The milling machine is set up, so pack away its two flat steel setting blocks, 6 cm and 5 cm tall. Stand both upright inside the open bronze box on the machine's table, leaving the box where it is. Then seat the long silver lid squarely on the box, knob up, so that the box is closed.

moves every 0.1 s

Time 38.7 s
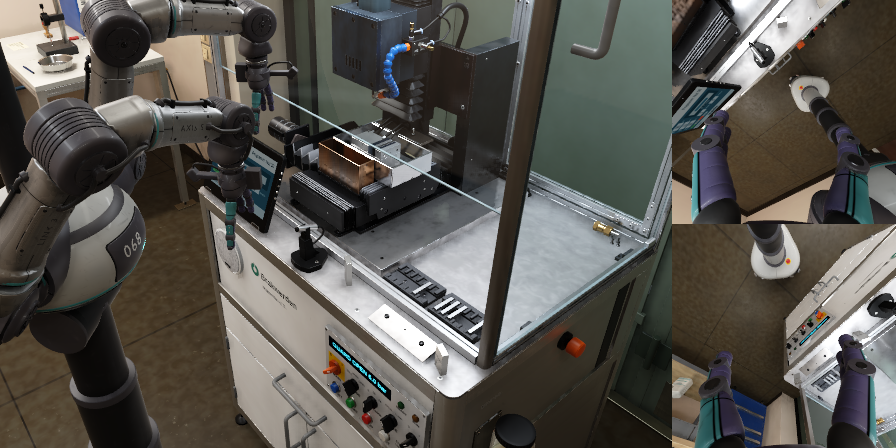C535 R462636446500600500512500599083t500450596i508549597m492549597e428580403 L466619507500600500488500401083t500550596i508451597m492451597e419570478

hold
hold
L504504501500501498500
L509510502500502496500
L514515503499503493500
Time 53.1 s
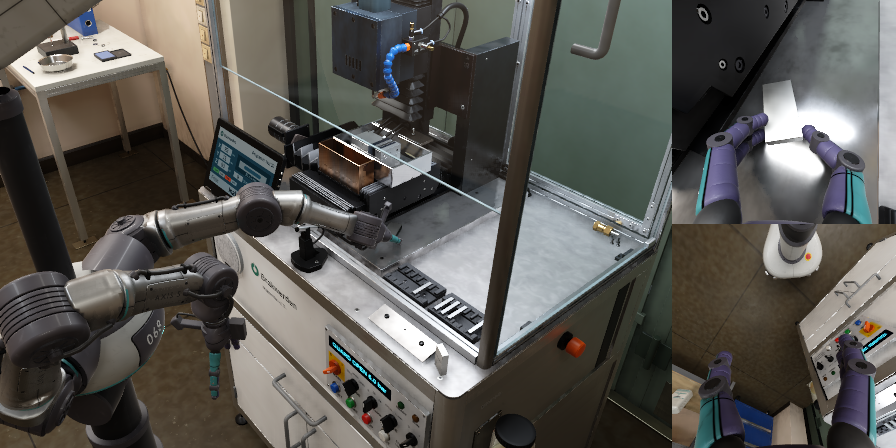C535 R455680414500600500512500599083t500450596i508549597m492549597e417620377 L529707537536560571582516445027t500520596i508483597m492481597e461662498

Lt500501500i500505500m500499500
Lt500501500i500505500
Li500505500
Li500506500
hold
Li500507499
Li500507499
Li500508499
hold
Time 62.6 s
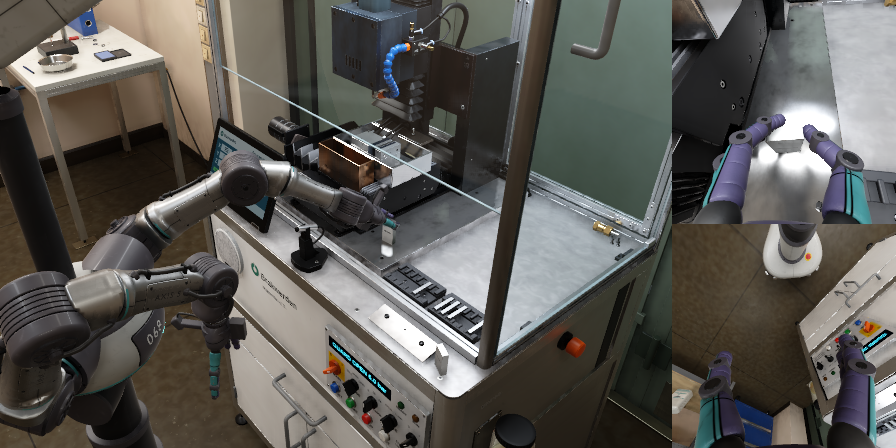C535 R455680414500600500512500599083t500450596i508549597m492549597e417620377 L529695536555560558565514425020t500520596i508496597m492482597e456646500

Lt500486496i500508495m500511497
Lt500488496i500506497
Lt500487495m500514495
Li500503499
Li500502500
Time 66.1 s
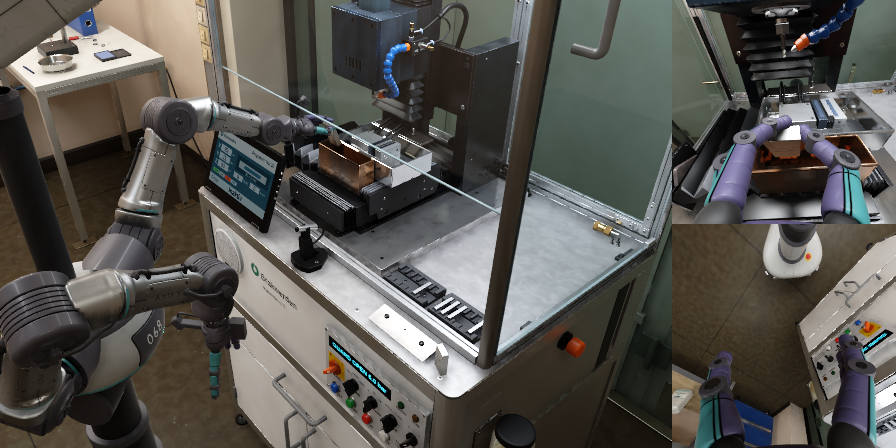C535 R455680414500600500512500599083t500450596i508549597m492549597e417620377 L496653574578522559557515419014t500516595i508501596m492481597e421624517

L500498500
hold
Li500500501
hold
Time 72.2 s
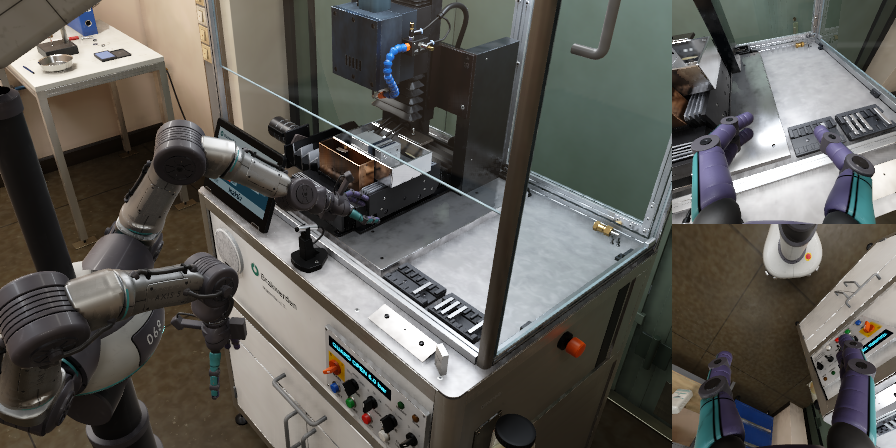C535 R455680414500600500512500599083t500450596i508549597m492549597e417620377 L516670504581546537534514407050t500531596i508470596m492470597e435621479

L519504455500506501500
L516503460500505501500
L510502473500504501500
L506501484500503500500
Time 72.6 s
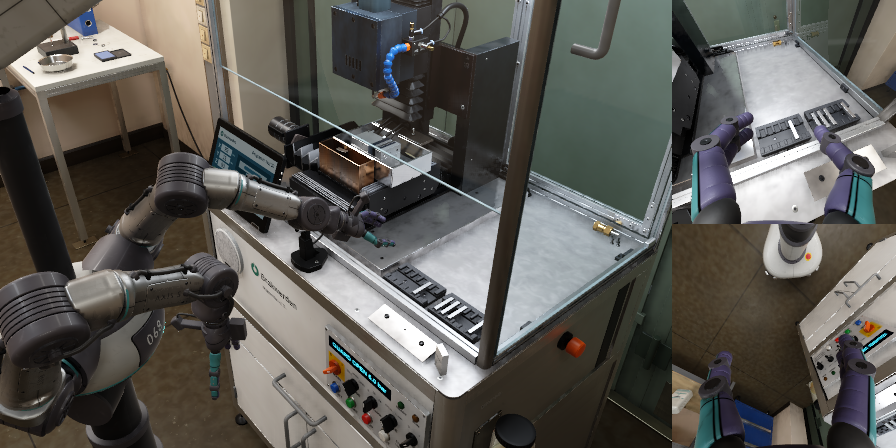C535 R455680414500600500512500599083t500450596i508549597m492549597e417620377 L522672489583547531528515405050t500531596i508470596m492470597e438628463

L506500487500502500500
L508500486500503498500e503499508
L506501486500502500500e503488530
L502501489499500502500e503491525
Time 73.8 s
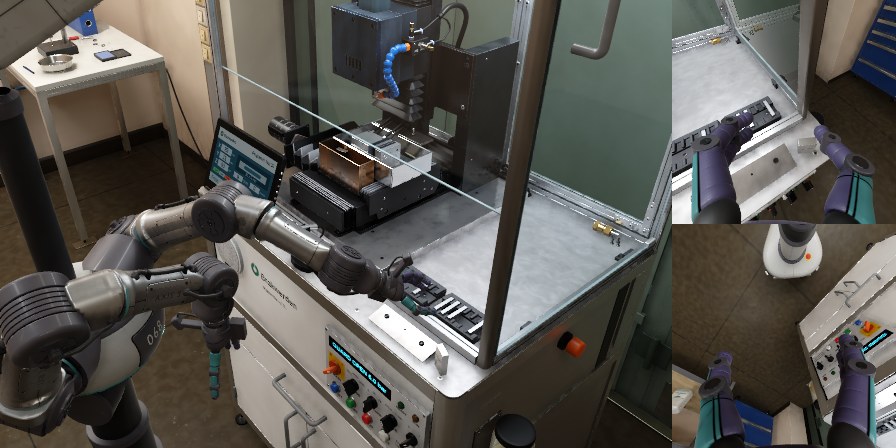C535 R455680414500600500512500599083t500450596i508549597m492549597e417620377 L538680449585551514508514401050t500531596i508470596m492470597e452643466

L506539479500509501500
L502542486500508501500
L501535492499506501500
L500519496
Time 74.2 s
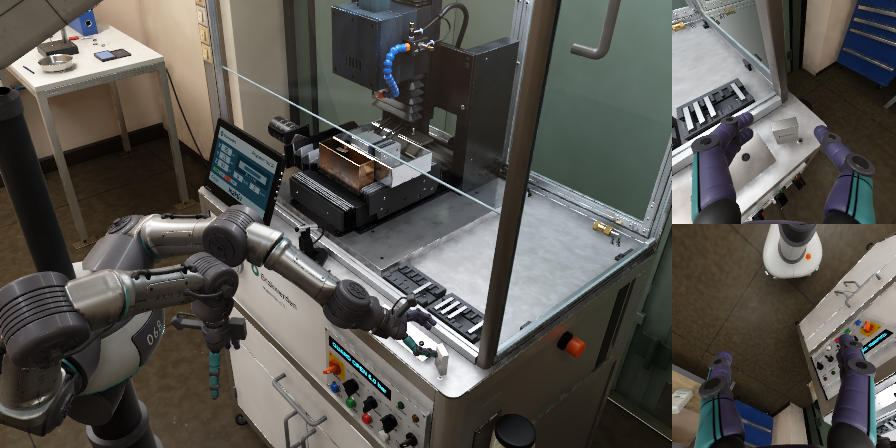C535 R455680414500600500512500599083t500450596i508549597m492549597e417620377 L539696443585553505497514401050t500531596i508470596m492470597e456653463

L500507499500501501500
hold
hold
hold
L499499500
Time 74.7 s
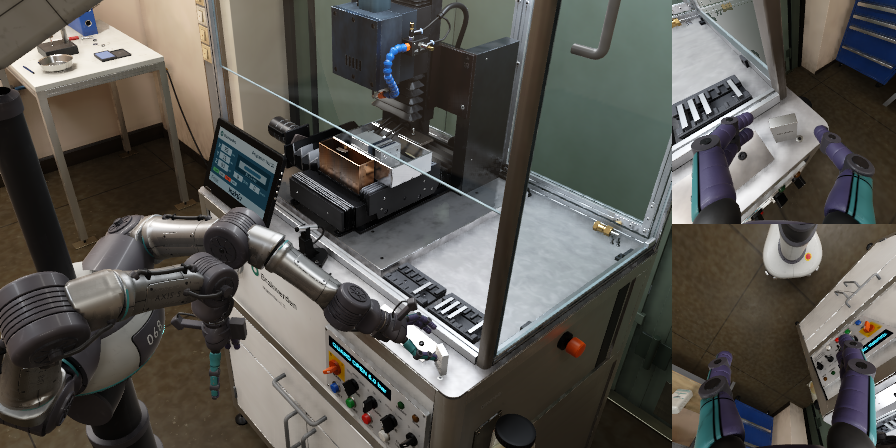C535 R455680414500600500512500599083t500450596i508549597m492549597e417620377 L539697443584553505497514401050t500531596i508470596m492470597e456654463

hold
hold
L506505500t500498500i500502500m500502500
L511510501500499500500t500499500m500501500
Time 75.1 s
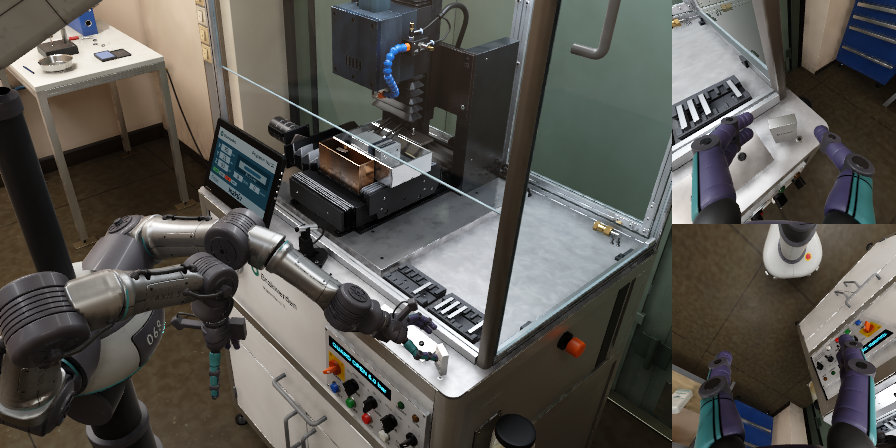C535 R455680414500600500512500599083t500450596i508549597m492549597e417620377 L540698443584553505497514401049t500531596i508470596m492470597e457656463

L513512501500498501500t500493500i500506500m500505500
L512511501t500499500i500502500m500502500
L506507502500499501500t500499500i500502500m500502500
Lm500501500
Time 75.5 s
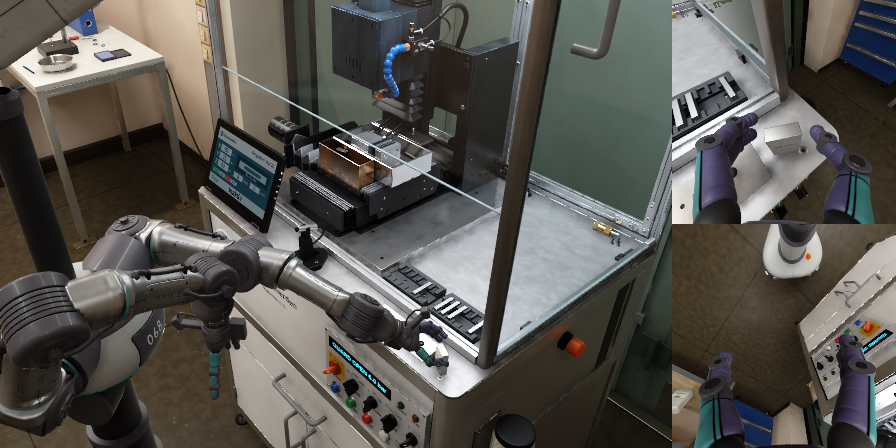C535 R455680414500600500512500599083t500450596i508549597m492549597e417620377 L545702443583555506499514401043t500528596i508474596m492473597e459669464

L500499500t500499500
hold
hold
Lt500498500i500502500m500502500
Lt500495500i500505500m500505500
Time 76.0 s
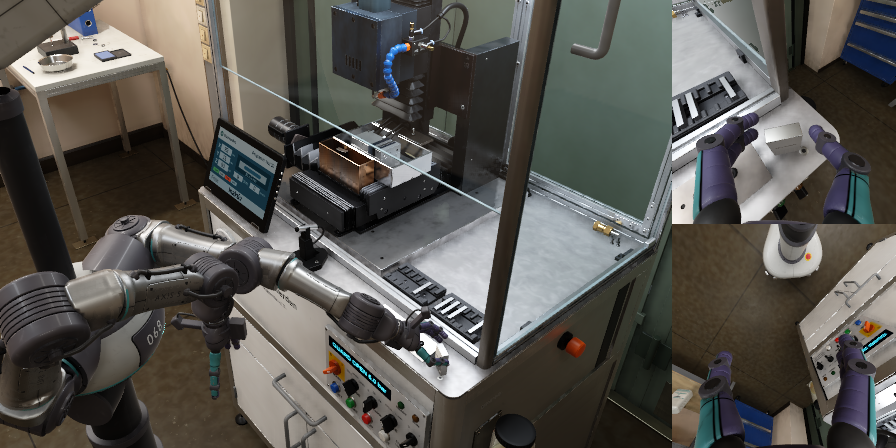C535 R455680414500600500512500599083t500450596i508549597m492549597e417620377 L545702443583555507499514401040t500526596i508475596m492474597e459669464

Lt500495500m500505500
Lt500495500i500505500m500505500
Lt500495500i500504500m500505500
Lt500495500i500505500m500505500
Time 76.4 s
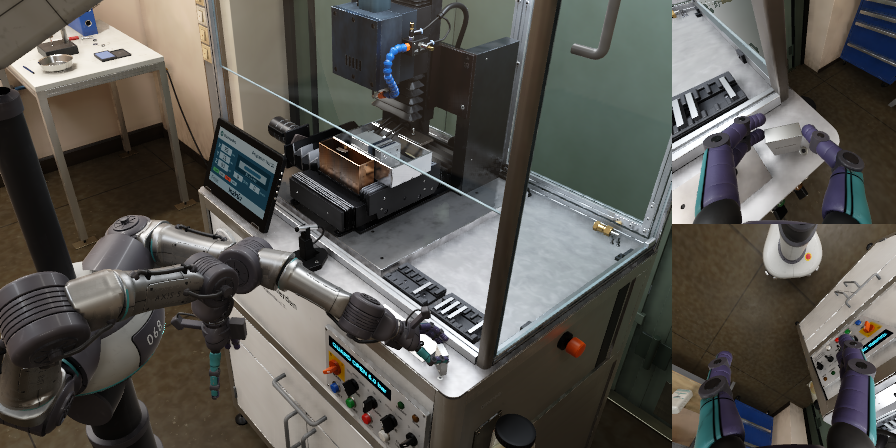C535 R455680414500600500512500599083t500450596i508549597m492549597e417620377 L545702443583555507499514401028t500520596i508480596m492480597e459669464

Lt500495500i500504500m500505500
Lt500499500i500504500m500500499
Li500504501m500500499
Li500504501
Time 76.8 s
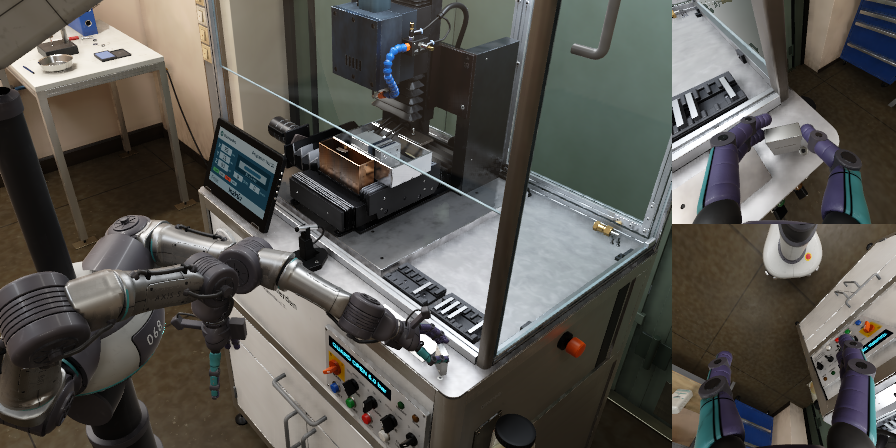C535 R455680414500600500512500599083t500450596i508549597m492549597e417620377 L545702443583555507499514401026t500519596i508485597m492480596e459669464

Li500505500
Li500506500m500499501
Li500506500
Li500506500
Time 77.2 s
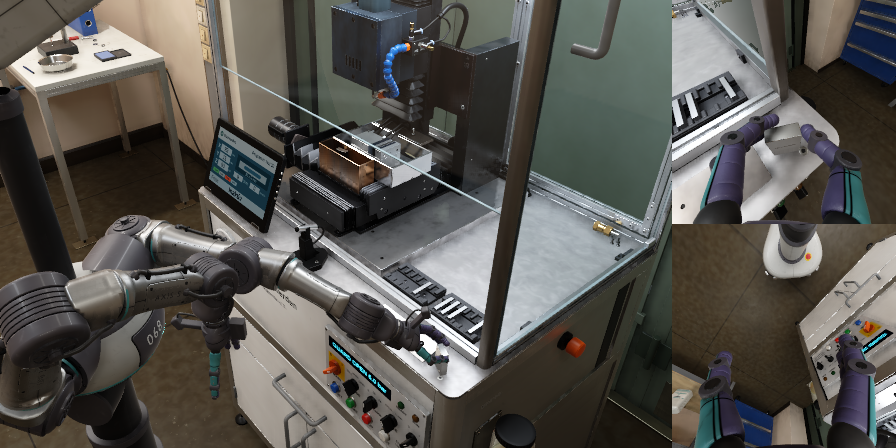C535 R455680414500600500512500599083t500450596i508549597m492549597e417620377 L545702443583555507499514401023t500519596i508491597m492479597e459669464

Li500506500
Li500506500
Lt500494498i500503498m500504499
Lt500487496i500507496m500510498
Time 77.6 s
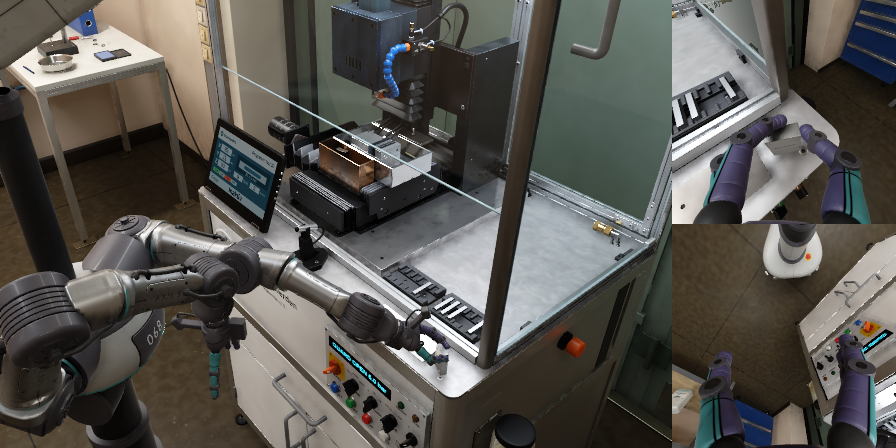C535 R455680414500600500512500599083t500450596i508549597m492549597e417620377 L545702443583555507499514401018t500517596i508497596m492479597e459669464

Lt500484494i500509494m500513496
Lm500514496
Lt500487495i500505497m500517495
Lm500519494
hold
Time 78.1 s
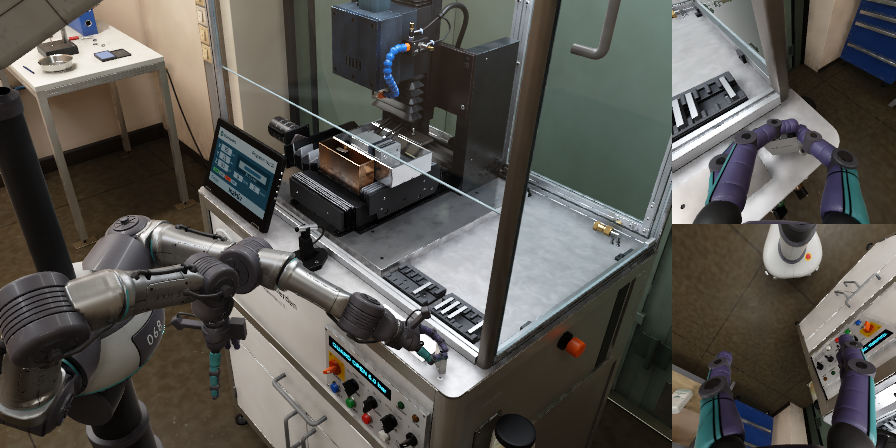C535 R455680414500600500512500599083t500450596i508549597m492549597e417620377 L545702443583555507499514401010t500514595i508506591m492478597e459669464

Li500501500m500520494
Lt500487495
L500497500i500501500
L500483501m500521494
L499468504500499499500
L497465515500497498500
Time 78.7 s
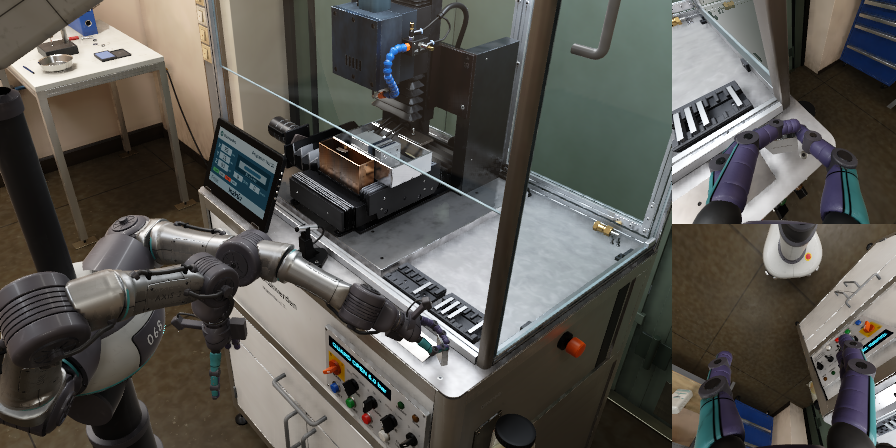C535 R455680414500600500512500599083t500450596i508549597m492549597e417620377 L545695444584554507499514401010t500513595i508507591m492478597e459664465

L496469530501494497500
L495475541501492495500
L493480547501491495500
L493483550501491495500
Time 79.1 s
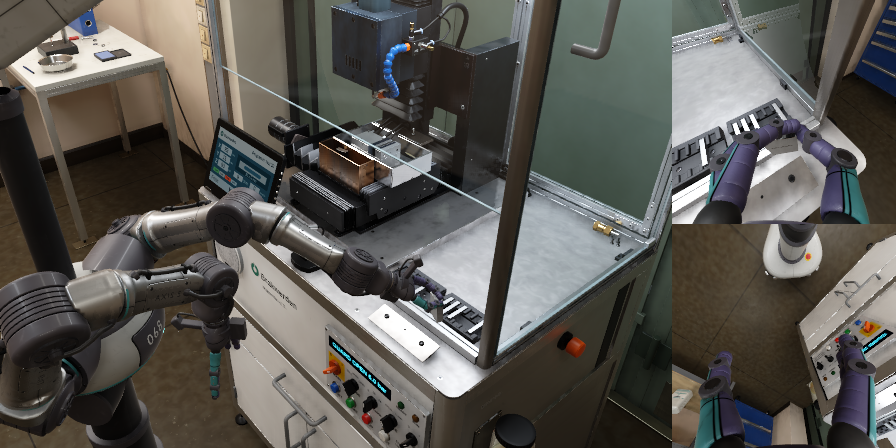C535 R455680414500600500512500599083t500450596i508549597m492549597e417620377 L543684461586549517511515402010t500513595i508507591m492478597e456647471

L493483549501491495500
L493483549501490495500
L494483549502490494500
L494483549502490494500
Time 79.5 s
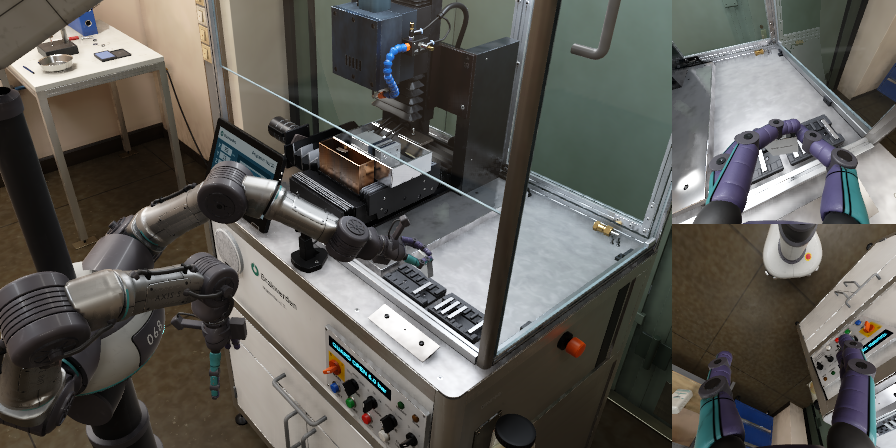C535 R455680414500600500512500599083t500450596i508549597m492549597e417620377 L540676483586541530526515405010t500513595i508507591m492478597e452638476

L493484549501490495500
L493484549501491495500
L493483548501491495500
L489483547501491496500
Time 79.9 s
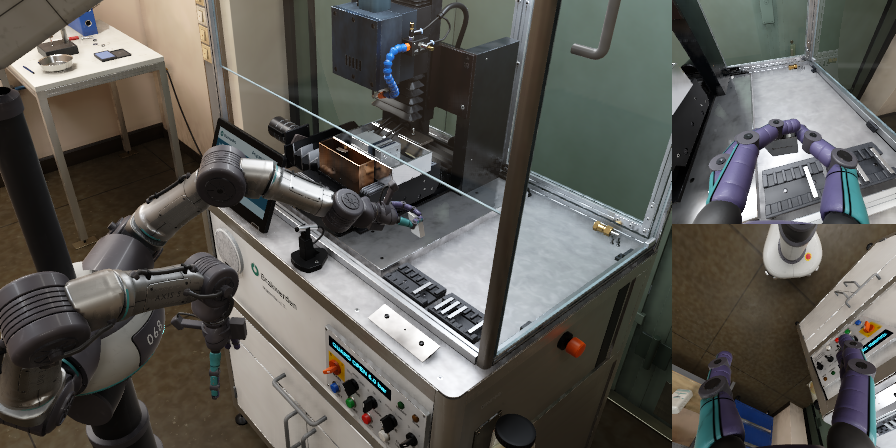C535 R455680414500600500512500599083t500450596i508549597m492549597e417620377 L538670503584534542539514409010t500513595i508507591m492478597e450634483

L484484545502493497500e491489514
L480484543502494498500
L478484543501494499500
L477484543501495499500
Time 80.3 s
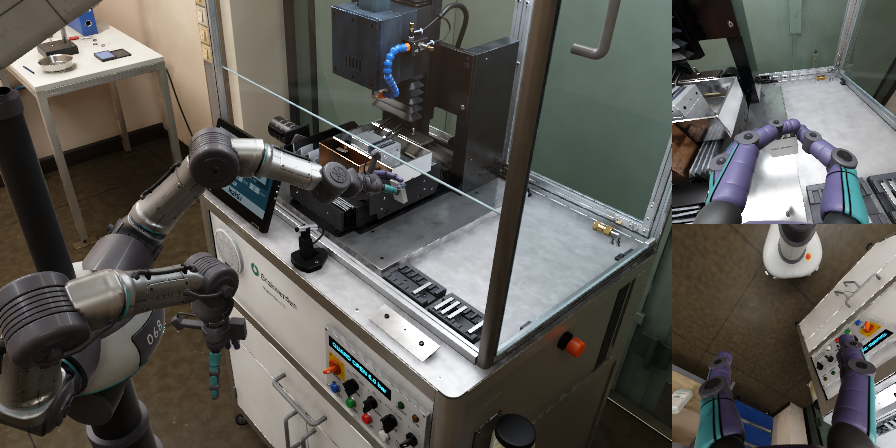C535 R455680414500600500512500599083t500450596i508549597m492549597e417620377 L529662525580530552551514415010t500513595i508507591m492478597e445629491

L477485542502495499500
L477486541502495500500
L476487541501496500500
L475491541
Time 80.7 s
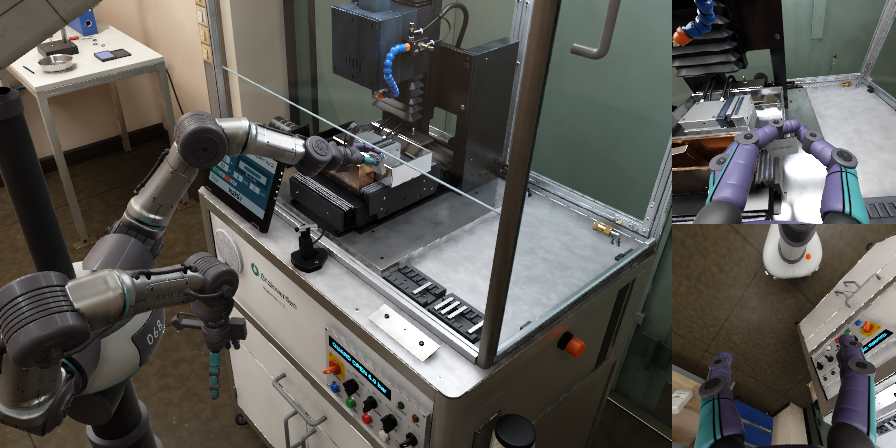C535 R455680414500600500512500599083t500450596i508549597m492549597e417620377 L519656544576528558556515419010t500513595i508507591m492478597e438625501

L474496541500499499500
L474499538500499500500
L477499534
L485499522
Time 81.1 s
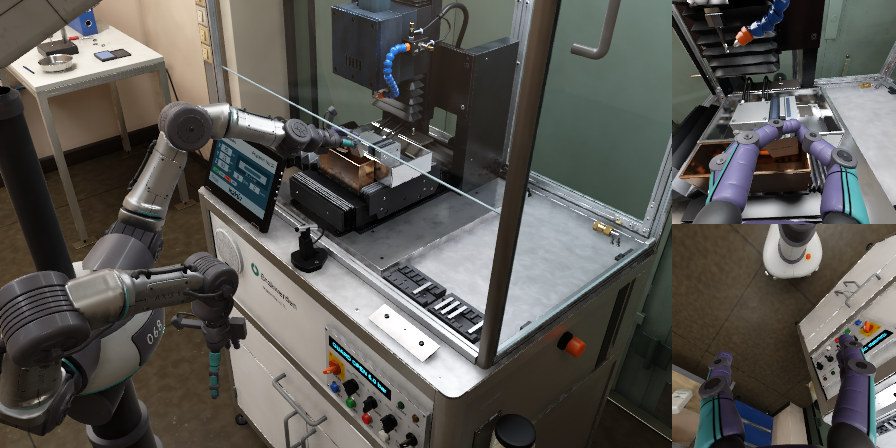C535 R455680414500600500512500599083t500450596i508549597m492549597e417620377 L508655561576528559557515419010t500513595i508507591m492478597e428625514

L493499509i500501499m500521492
L498499502
hold
hold
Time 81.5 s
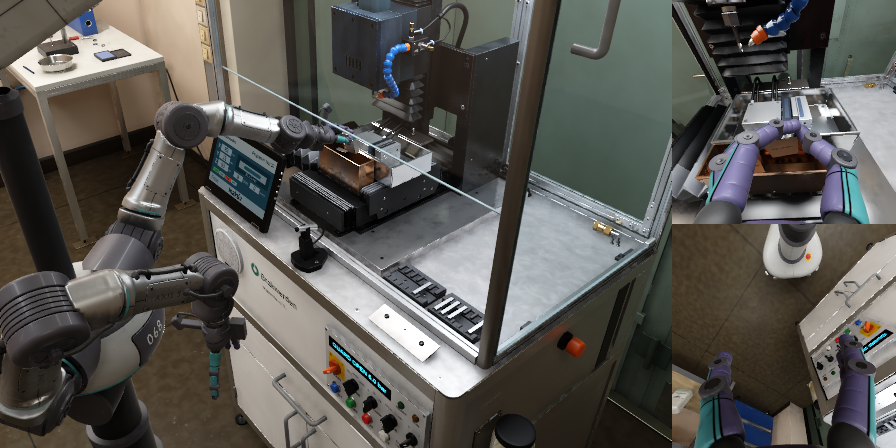C535 R455680414500600500512500599083t500450596i508549597m492549597e417620377 L507655564576528559557515419009t500514595i508507591m492478597e427626516

hold
hold
L503508503496500505500
L506517506492500510500
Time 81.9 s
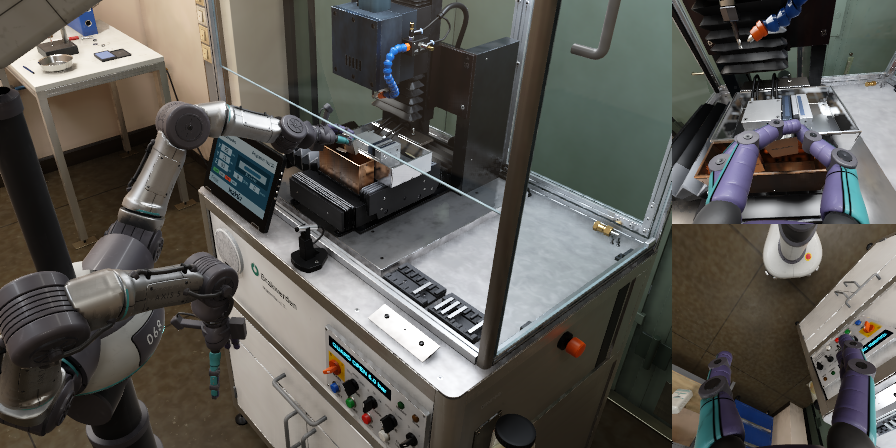C535 R455680414500600500512500599083t500450596i508549597m492549597e417620377 L507657565575532558557515419009t500514595i508507591m492478597e429626514

L508518505491500511500
L507517503492501510500
L505516502495501507500
L502515502497500504500
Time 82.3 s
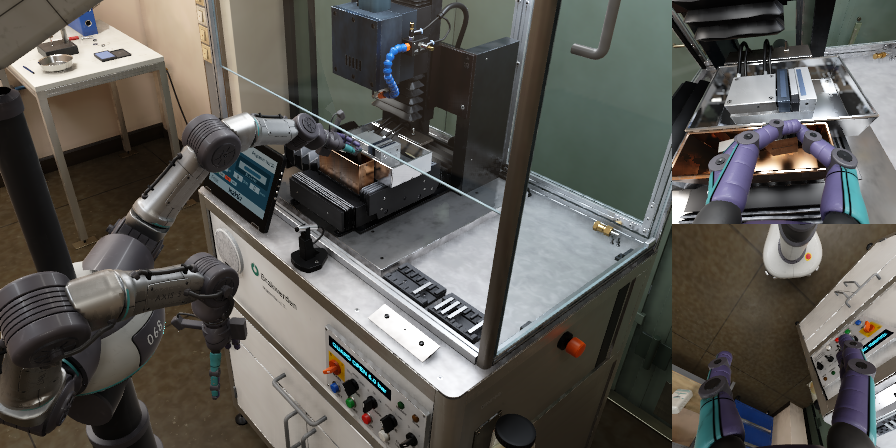C535 R455680414500600500512500599083t500450596i508549597m492549597e417620377 L510665566569549553554514417009t500514595i508507591m492478597e443631505

L501514502
L501512501
L500508501
hold
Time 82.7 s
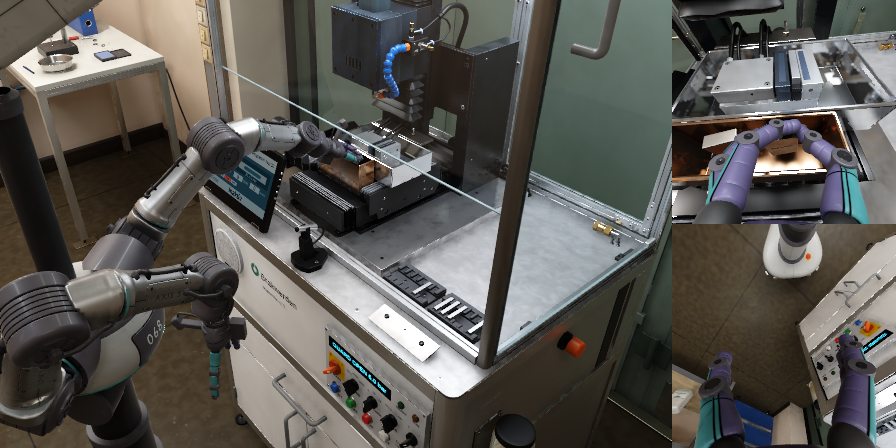C535 R455680414500600500512500599083t500450596i508549597m492549597e417620377 L511671567568550553554514417009t500514595i508507591m492478597e443633508

L500500500499500501500
hold
hold
hold
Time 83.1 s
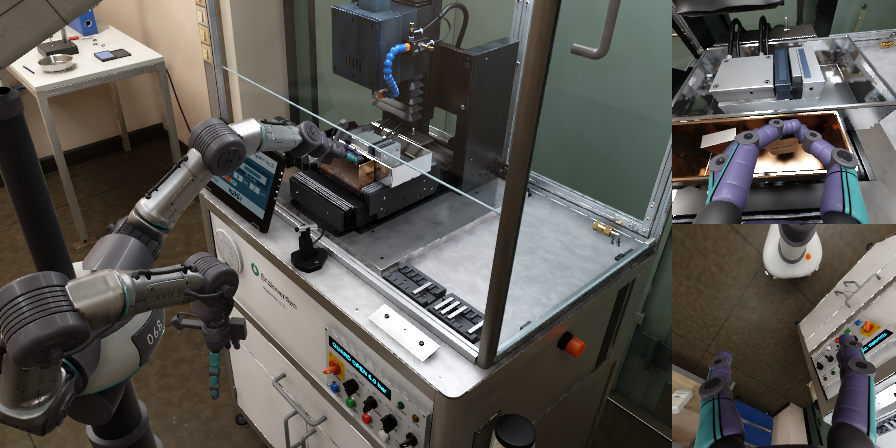C535 R455680414500600500512500599083t500450596i508549597m492549597e417620377 L511671567568552552554513417009t500514595i508507591m492478597e444633507

Lt500490496m500516495
Lt500497499m500506499
Lt500501500i500499500m500499500
hold
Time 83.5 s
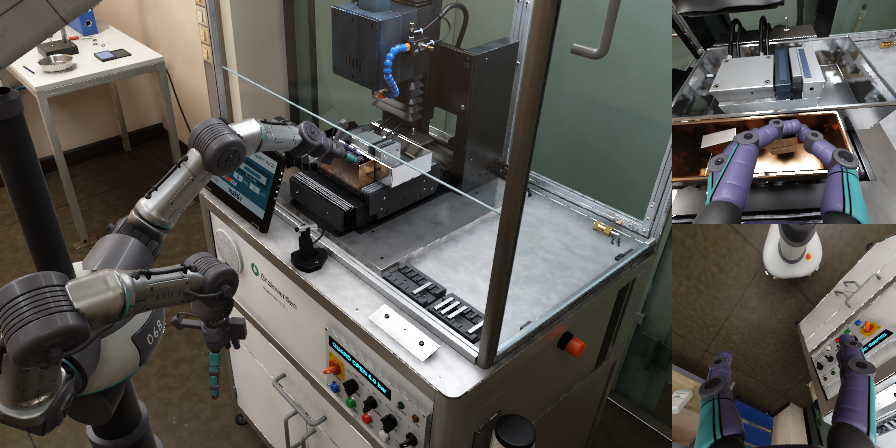C535 R455680414500600500512500599083t500450596i508549597m492549597e417620377 L511671567568552552554513417012t500515595i508507590m492477597e444633507

Li500498501
L500500499t500501500m500499500
Lt500503500i500496501m500497500
Lt500508500i500488503m500494500
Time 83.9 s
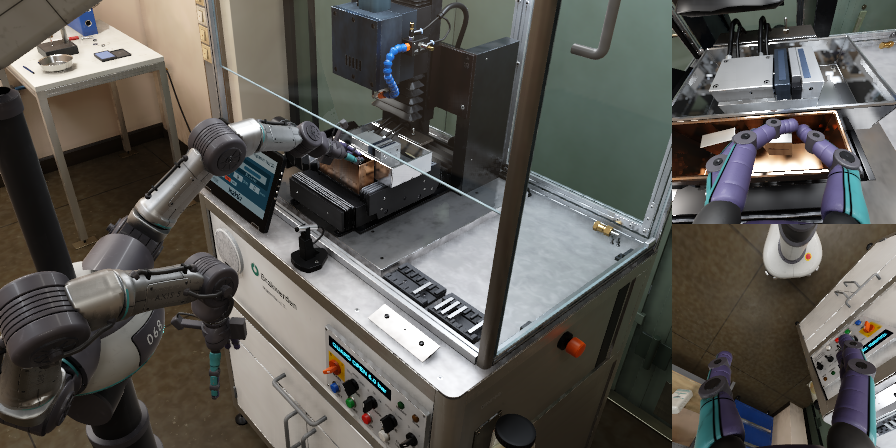C535 R455680414500600500512500599083t500450596i508549597m492549597e417620377 L511671567568552552554513417016t500517595i508504591m492475597e444633507

Lt500512500i500480504m500493500
Lt500512500i500478504m500495500
Lt500509500i500481503m500499500
Lt500506500m500501500
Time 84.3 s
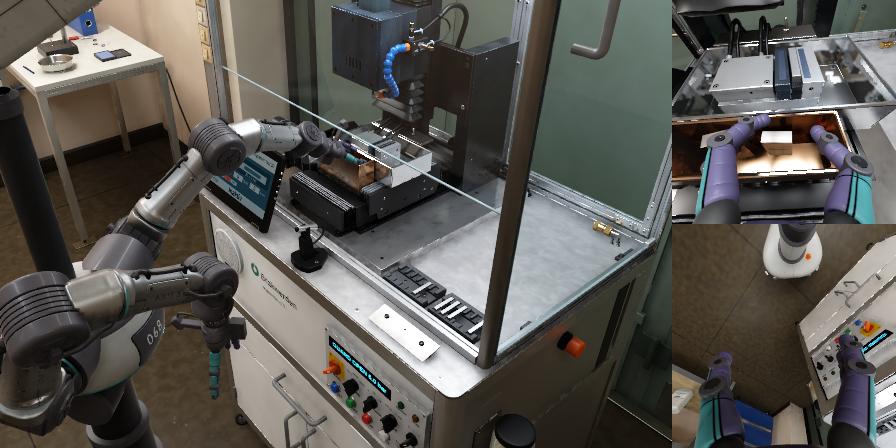C535 R455680414500600500512500599083t500450596i508549597m492549597e417620377 L511671567568552552554513417041t500529596i508482596m492470597e444633507

Lt500501500i500493501
Lt500496501m500504500
Lm500505500
Lt500498500i500498500m500501500
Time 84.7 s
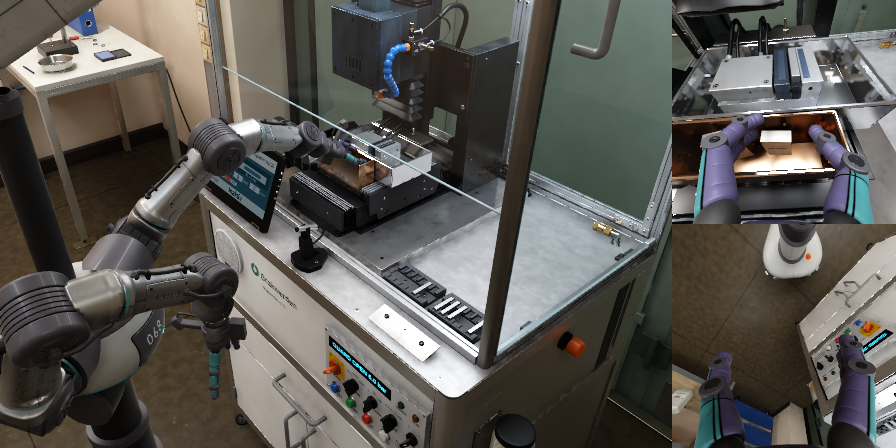C535 R455680414500600500512500599083t500450596i508549597m492549597e417620377 L511671567568552552554513417039t500526596i508478596m492474597e444633507

Lt500493499i500503500m500505500
L499499500501500499500t500490498i500506499m500507499
L494491495501499498500t500493499i500504500m500505499
L488484488501499496500t500501500i500498500m500500499
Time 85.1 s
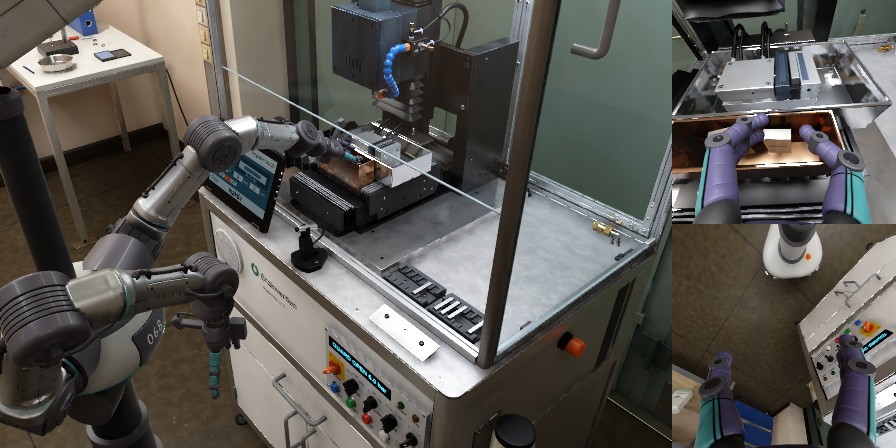C535 R455680414500600500512500599083t500450596i508549597m492549597e417620377 L509669565569550553555513417026t500518595i508482596m492479596e442631506

L485487474502499495500t500507501i500493501m500496501
L485495460503500495500m500496501
L493502453503504496500
L502506452501508497500
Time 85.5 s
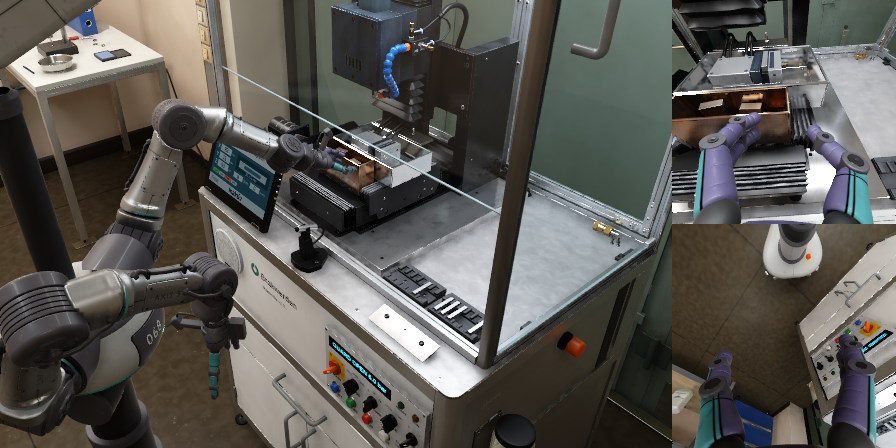C535 R455680414500600500512500599083t500450596i508549597m492549597e417620377 L505667547574543552553512416038t500525596i508476597m492476597e427623510

L509511454498511499500
L514515457496513500500
L516516458496513500500
L516516458496513501500
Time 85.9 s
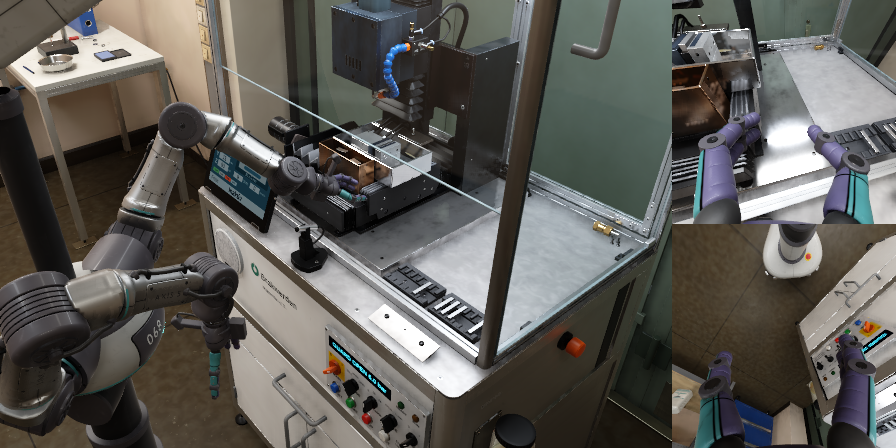C535 R455680414500600500512500599083t500450596i508549597m492549597e417620377 L511673528582544535536507407038t500525596i508475597m492475597e428624512

L516516458496514501500
L516516457495514501500
L517516458495513501500
L517516458496513501500
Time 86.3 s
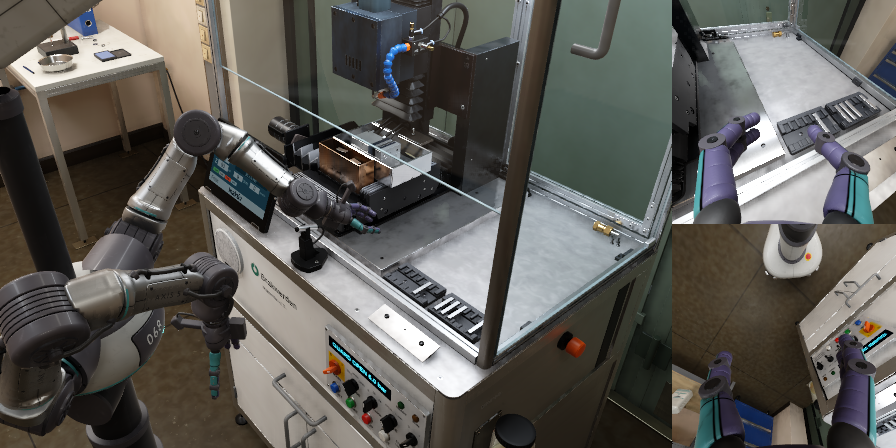C535 R455680414500600500512500599083t500450596i508549597m492549597e417620377 L518681508587548514516502401039t500525596i508475597m492475597e435629512

L516515458496514501500
L516515457496514501500
L516516457496514500500
L517516458496513500500
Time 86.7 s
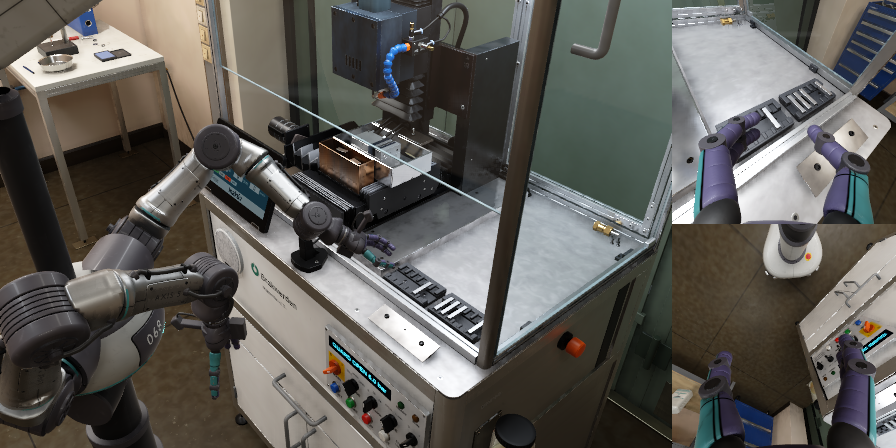C535 R455680414500600500512500599083t500450596i508549597m492549597e417620377 L526688489587549493494496400039t500525596i508475597m492475597e444635510

L517516458496513501500
L516515458496514501500
L515514460496513500500
L514513464496511500500
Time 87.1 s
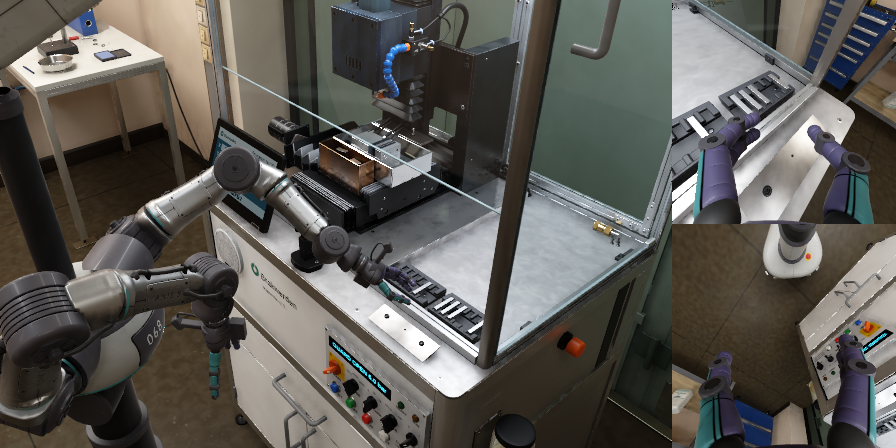C535 R455680414500600500512500599083t500450596i508549597m492549597e417620377 L533695470583549473475490404039t500525596i508475597m492475597e453645505

L509509476497508501500
L504504490
L501501497500501500500
hold
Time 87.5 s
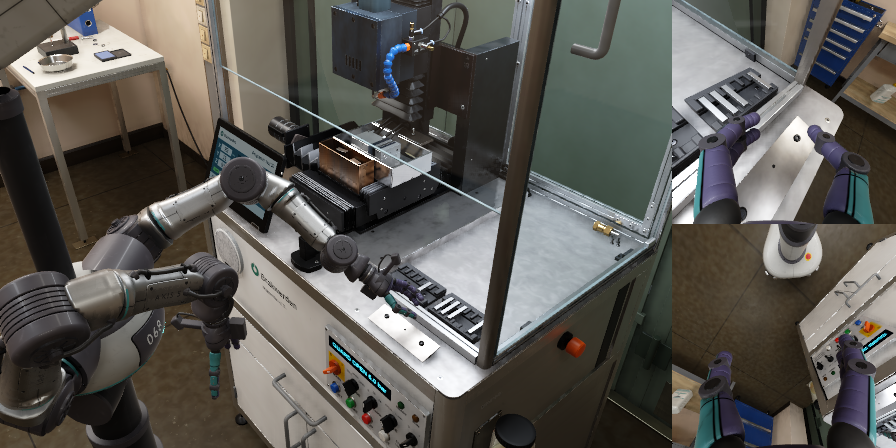C535 R455680414500600500512500599083t500450596i508549597m492549597e417620377 L535696465581549468470488405039t500525596i508475597m492475597e457649501

hold
hold
L499499500
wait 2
L503505499t500498500i500502500m500502500
L505510499t500495500i500505500m500505500
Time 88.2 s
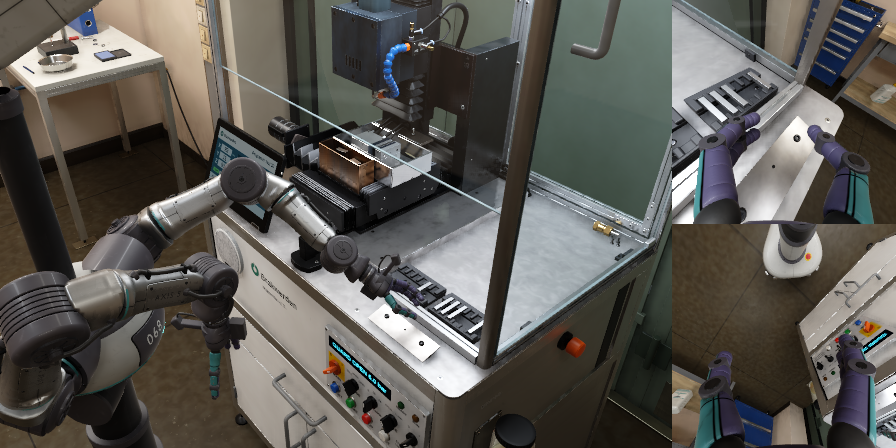C535 R455680414500600500512500599083t500450596i508549597m492549597e417620377 L535697465581549468470488405038t500525596i508476597m492476597e457650501

L506511498t500492500i500509500m500509500
L506510498t500490500i500511500m500511500
L506510498t500495499i500504499m500504499
L505511498t500499500i500501500m500501500
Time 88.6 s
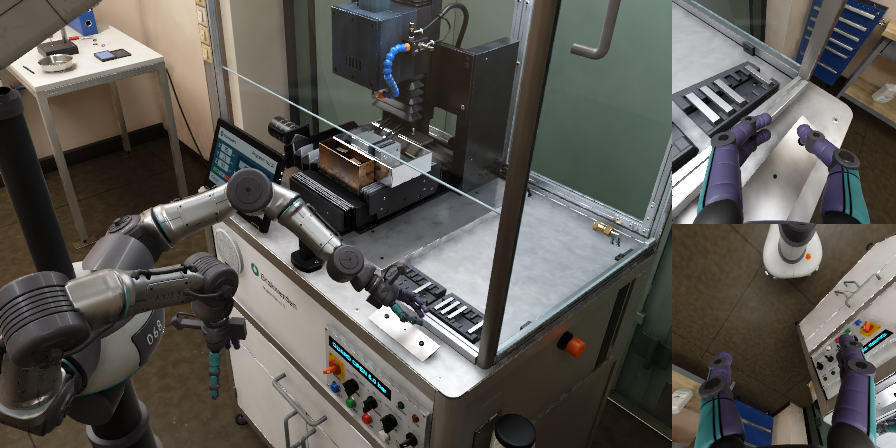C535 R455680414500600500512500599083t500450596i508549597m492549597e417620377 L538702464581549468470488405019t500516596i508485597m492485597e459655500

L504511498t500498500i500502500m500503500
L502510499t500497499i500503499m500503499
L501510500t500490496i500509497m500509497
L500509500500501500500t500499500i500502500m500501500
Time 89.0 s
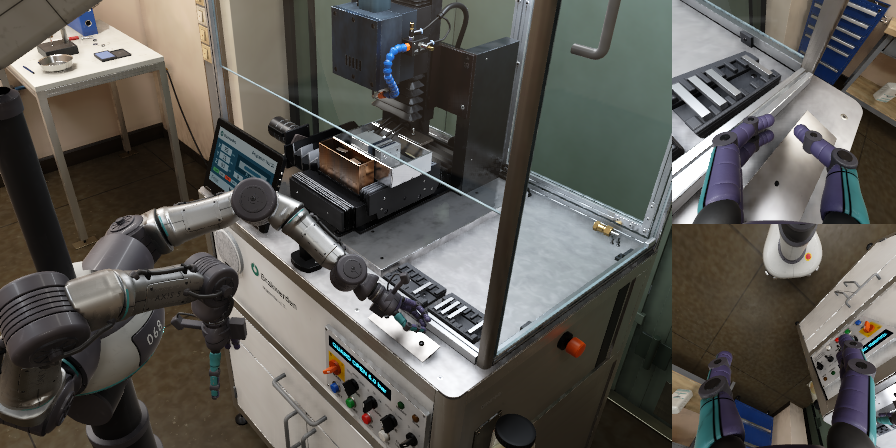C535 R455680414500600500512500599083t500450596i508549597m492549597e417620377 L539707464581549468470488405012t500512594i508488596m492488596e461659499

L497507497500504500500t500497500i500502500m500503500
L494504495500507500500t500504502i500498501m500498501
L492502494500508500500t500502502i500498501
L491500493500510500500t500502501m500498501
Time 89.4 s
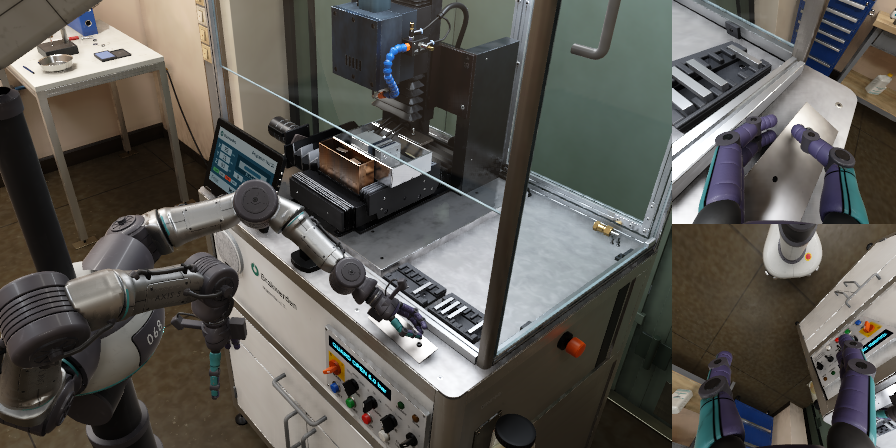C535 R455680414500600500512500599083t500450596i508549597m492549597e417620377 L537709462579549462463488408011t500512595i508489596m492489596e460662502

L491500492500512500500
L491500493500513500500
L490500494500514500500
L490500494500514500500
